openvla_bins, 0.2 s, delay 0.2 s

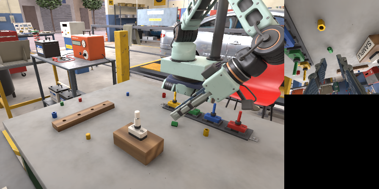R 117 50 546, -58 55 60, -50 35 -79, 33. Base. Camera 1201, -1 -92 -39

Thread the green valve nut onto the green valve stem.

128 138 132 128 124 128 62 128 128 128
